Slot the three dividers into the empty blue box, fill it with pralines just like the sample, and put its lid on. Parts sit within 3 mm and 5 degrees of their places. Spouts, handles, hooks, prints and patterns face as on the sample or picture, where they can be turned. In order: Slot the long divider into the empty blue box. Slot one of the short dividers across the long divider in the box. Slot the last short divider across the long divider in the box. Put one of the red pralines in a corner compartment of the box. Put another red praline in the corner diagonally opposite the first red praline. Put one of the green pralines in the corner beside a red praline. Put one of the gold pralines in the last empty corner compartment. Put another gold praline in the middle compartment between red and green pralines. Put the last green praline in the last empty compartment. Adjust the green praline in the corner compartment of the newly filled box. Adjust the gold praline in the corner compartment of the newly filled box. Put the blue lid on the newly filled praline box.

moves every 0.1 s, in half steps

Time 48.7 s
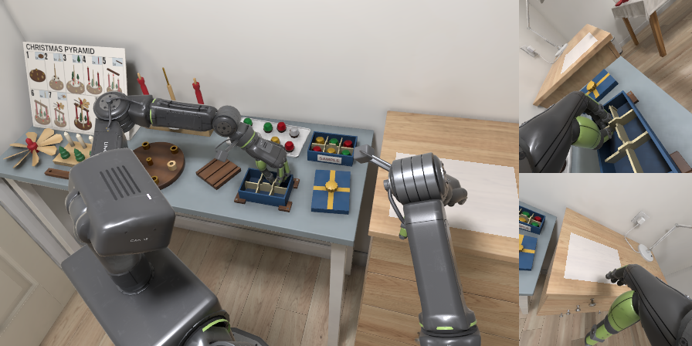C546 R560656365500600499572500570096t515488623i521606624m504606625r487607622l472604602e544648284 L490703438509600499406509532000t514460624i523448625m506447625r490458557l478459552e389648456

L497508497
hold
L497506500500500500500
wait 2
L497504500500496500500
L497502500500494500500t501486495i498507497m500506497r500499499
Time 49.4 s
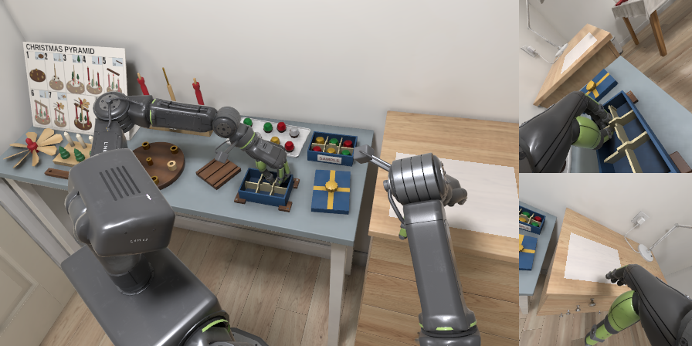C546 R560656365500600499572500570096t515488623i521606624m504606625r487607622l472604602e544648284 L490704438510600499406509531000t514460624i523448625m506447625r490458557l478459552e389647456

Lt500495498i499503499m500502499
L497502500t500501500i500499500m500499500r500501500
Lt500503500i500497500m500497500r500501500
Lt500505500i500495500m500495500
Lt501506500i500492500m500494500r500502503l500501501
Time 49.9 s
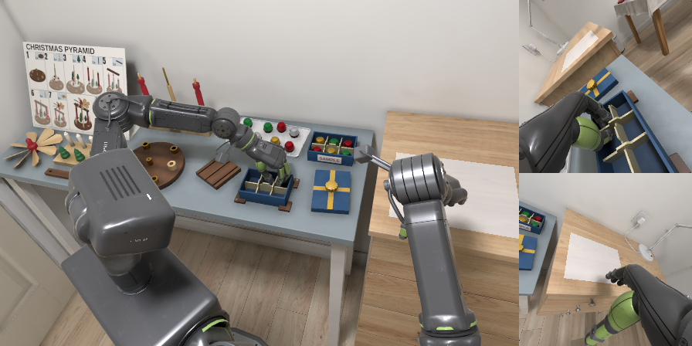C546 R560656365500600499572500570096t515488623i521606624m504606625r487607622l472604602e544648284 L489704439510600499405509529004t514463624i523445625m506444625r490458556l478459551e389647456

Lt501504500i501494500r500501506l501502505
Lr500501505
L499494499r500500503l500501503
L497486500r500500502l500500502
L497478500i500501500r500500502
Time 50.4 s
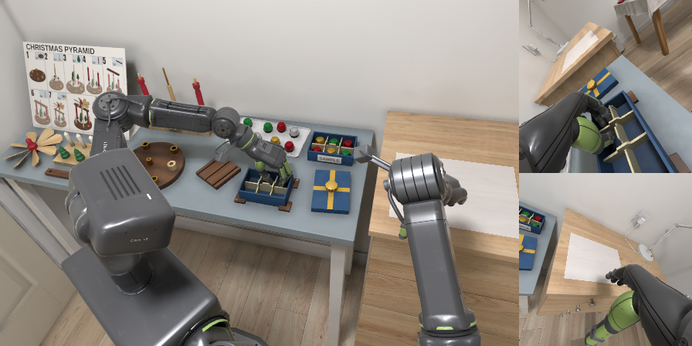C546 R560656365500600499572500570096t515488623i521606624m504606625r487607622l472604602e544648284 L489703439510600499405509529013t515467624i524439625m506439625r490460562l478461556e388647456

L499466499r500500502l501500502
L500458500r500500502
L500462500r500500502l500500502e500480494
L499472499e500482494
L499484499l500500501e500492497
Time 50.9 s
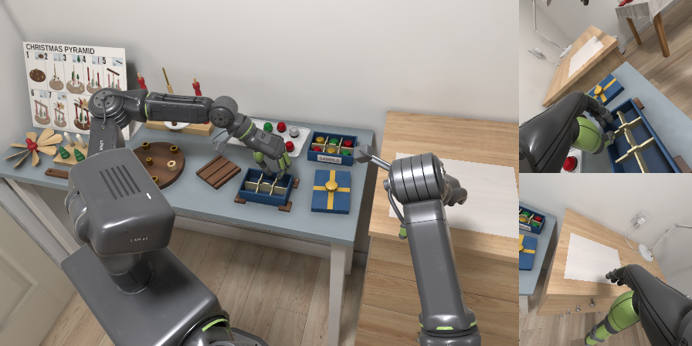C546 R560656365500600499572500570096t515488623i521606624m504606625r487607622l472604602e544648283 L489694438510600499405509529013t515467624i524440625m506439625r490460565l478461559e388643455

Le501498499
hold
hold
Li500499500
Lt500505502i500493502m500503498
Lt499518503i498478503m499514486
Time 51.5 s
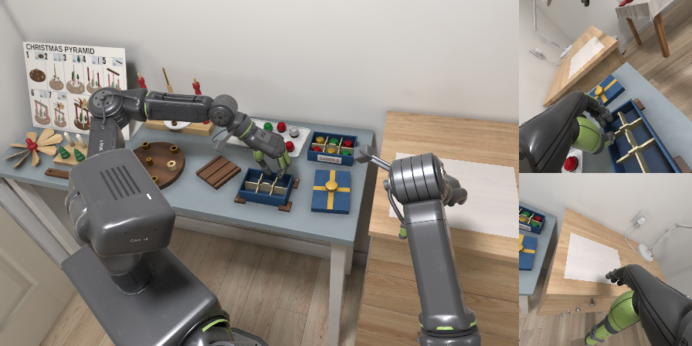C546 R560656365500600499572500570096t515488623i521606624m504606625r487607622l472604602e544648284 L489694438510600499405509529017t515470625i524435627m506441624r490460566l479461559e388643455

Lt500532502i496466501m499519466
Lt500536498i493465497m500513457
Lt500529496i493476495m501503466
Lt500516496
hold
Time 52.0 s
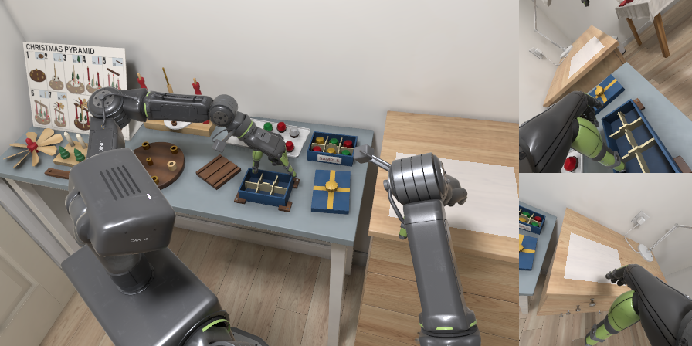C546 R560656365500600499572500570096t515488623i521606624m504606625r487607622l472604602e544648284 L489694438510600499405509529069t515511623i516397625m506457575r490460566l479461559e388643455

Lm500500498
Lm500500499
hold
L499498501500498500500t500489502i499506501
L502498507501494501500t500482502i499512501
L503498517501488501500i500510500
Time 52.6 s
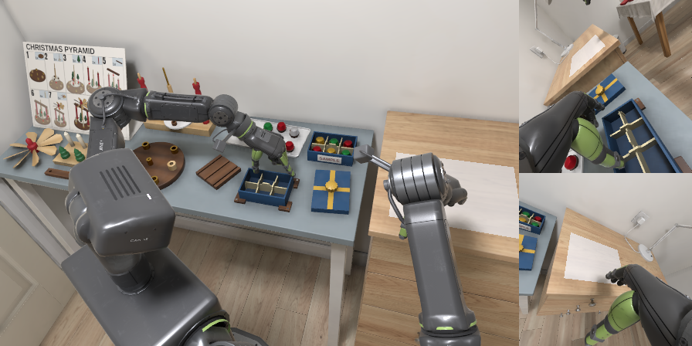C546 R560656365500600499572500570096t515488623i521606624m504606625r487607622l472604602e544648284 L490694439509600500404509527058t515503624i515405627m506457574r490460566l479461559e388643455

L509496531500480500500t500489500
L512496542499472501500t500489500i500506499
L516496549500466503500t500487500i500511500
L517496552500464503500t500489500i500512500
L517494555500464503500t500492500i500511500
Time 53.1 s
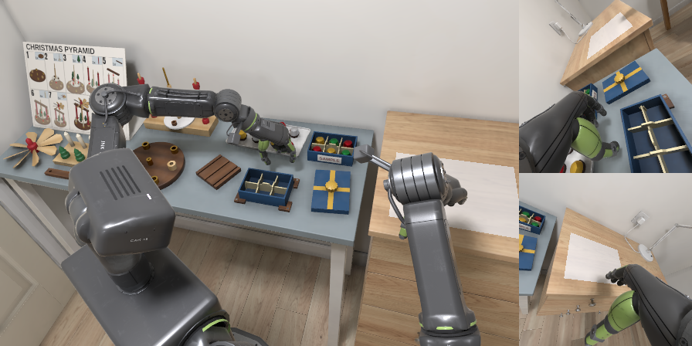C546 R560656365500600499572500570096t515488623i521606624m504606625r487607622l472604602e544648284 L494694451507600501400507501031t515484625i515419626m506457574r490460566l479461559e391639454

L517494555501464501500t500500499i500502500
L517494555501462501500t501493499i501509499m500500498r500500499l500500499
L517496552500462503500t501500500i500503500m500499500r500500501l501500500
L517496552500464503500t501493499i501510498m500500499r500500499l500500499e530496498
L518496553500464500500t500502500i500499500m500500501r500500501l500500501
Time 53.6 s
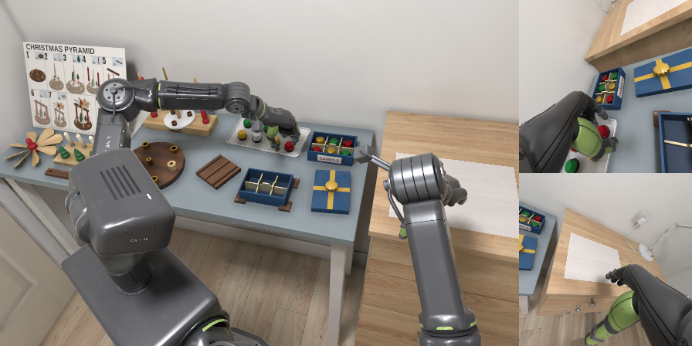C546 R560656365500600499572500570096t515488623i521606624m504606625r487607622l472604602e544648283 L499693465504600502406505467021t516478624i516429625m506456573r490460566l479461559e398636452

L517500552500466500500t499501500i499499500
L512504545499470501500
L508514530500480500500
L503526511e510520507
L499518501500498500500e503522508
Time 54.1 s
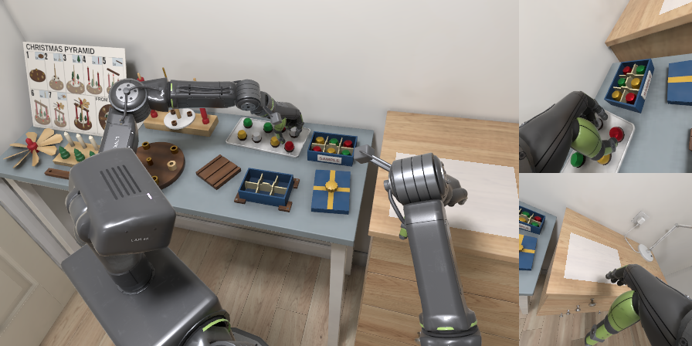C546 R560656365500600499572500570096t515488623i521606624m504606625r487607622l472604602e544648283 L502695475503600502415504447022t515479624i515428625m506457574r490460566l479461560e404638452

hold
L497496500
hold
L499500499
L496508499
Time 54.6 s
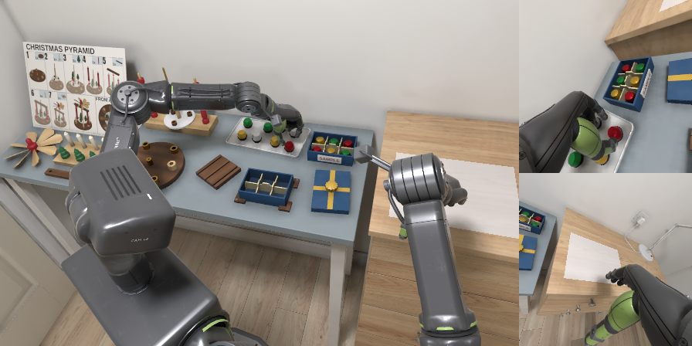C546 R560656365500600499572500570096t515488623i521606624m504606625r487607622l472604602e544648283 L502697475503600502415504447022t515479624i515428625m506457574r490460566l479461560e404639453

L493516499
L494520500
L496520499501500501500
L496520499
L499516499
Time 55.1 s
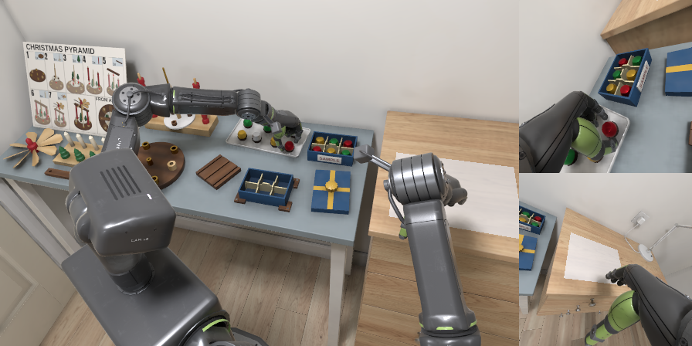C546 R560656365500600499572500570096t515488623i521606624m504606625r487607622l472604602e544648283 L501703475503600502415503447022t515479624i515428625m506457574r490460566l479461560e404641453

hold
L499500499
Lt500495500i500504500
hold
Li500504500
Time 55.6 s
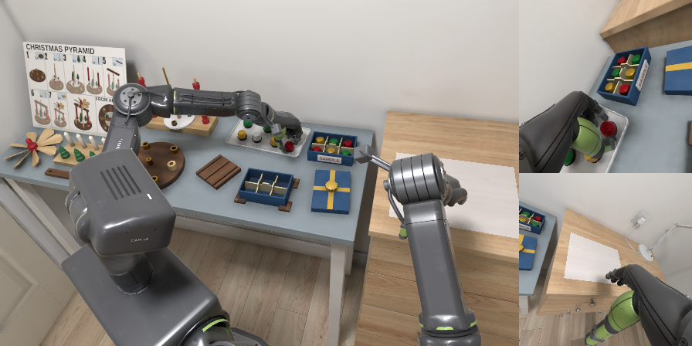C546 R560656365500600499572500570096t515488623i521606624m504606625r487607622l472604602e544648283 L501704475503600502415503447016t515475624i515431625m506457574r490460566l479461560e404641454

Lt500496500i500504500
Li500504500
Lt500501500i499500500
Lt500498499i500503499m500500499r500500499l500500499
Lm500500497r500500497l500500497
L499496499t501496499i501504499
L499482499t500496500m500500497r500500497
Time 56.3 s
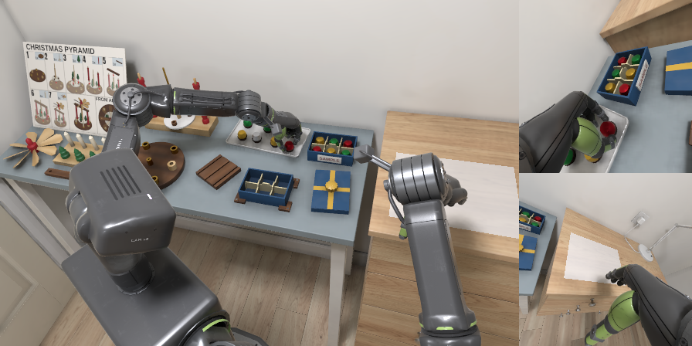C546 R560656365500600499572500570096t515488623i521606624m504606625r487607622l472604602e544648283 L501704475503600502415503447015t515474624i515433625m506457572r490460564l478461558e404641454

L499464499r500499498l501499498
L499446499t500497500
L496438496500496500500m500500499e494472489
L487452485500484500500
L480476472500472500500
